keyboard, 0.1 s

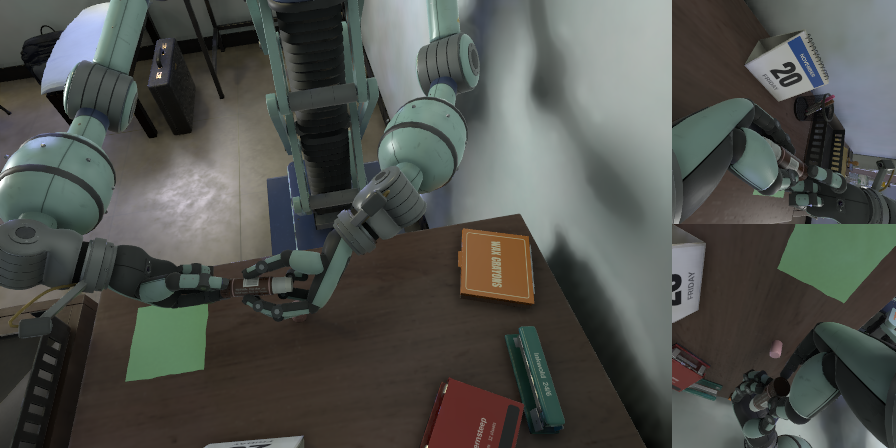R -180 461 228, 100 2 1, -2 98 18, 15, tips 16 26 124, 15 68 125, 7 44 70, -10 41 63. L -140 462 229, -100 -1 -4, -2 -64 76, 16, tips 15 -31 124, 24 -61 125, 7 -61 125, -10 -43 56. Camera 598, -6 82 57, 100 7 0

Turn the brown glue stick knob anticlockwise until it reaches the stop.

R> x1 thumb -6 2 0 index 6 -2 0 L> x15
